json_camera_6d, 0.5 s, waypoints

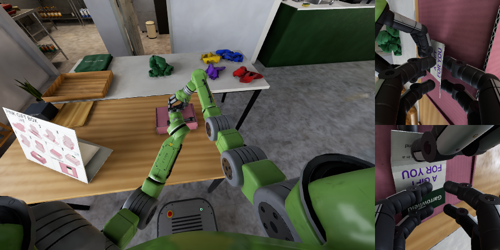R -93 -108 800, -61 54 58, -78 -26 -58, 14, tips 18 -14 145, 18 16 147, -18 16 147, -18 -14 146. L -72 -55 747, -14 -31 94, 11 94 32, 7, tips 19 13 147, 18 -10 146, -18 -11 145, -18 12 147. Base. Camera 1476, 0 -60 -80
{"right": {"position": [-0.093, -0.108, 0.800], "rotation": [0.163, 0.799, -0.578, -0.776, -0.258, -0.575], "gripper": 0.014, "thumb": [0.018, -0.014, 0.145], "index": [0.018, 0.016, 0.147], "middle": [-0.018, 0.016, 0.147], "ring": [-0.018, -0.014, 0.146]}, "left": {"position": [-0.072, -0.055, 0.747], "rotation": [0.984, -0.147, 0.102, 0.107, 0.940, 0.324], "gripper": 0.007, "thumb": [0.019, 0.013, 0.147], "index": [0.018, -0.010, 0.146], "middle": [-0.018, -0.011, 0.145], "ring": [-0.018, 0.012, 0.147]}, "base": [0.000, 0.000, 0.000]}

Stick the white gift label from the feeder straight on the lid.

{"right": {"position": [-0.092, -0.097, 0.810], "rotation": [0.172, 0.793, -0.584, -0.779, -0.254, -0.573], "gripper": 0.036, "thumb": [0.017, -0.037, 0.150], "index": [0.018, 0.016, 0.146], "middle": [-0.018, 0.017, 0.146], "ring": [-0.018, -0.030, 0.150]}, "left": {"position": [-0.071, -0.053, 0.742], "rotation": [0.984, -0.146, 0.099, 0.107, 0.940, 0.325], "gripper": 0.029, "thumb": [0.019, 0.024, 0.146], "index": [0.018, -0.016, 0.146], "middle": [-0.018, -0.016, 0.146], "ring": [-0.018, 0.022, 0.145]}, "base": [0.000, 0.001, 0.000]}
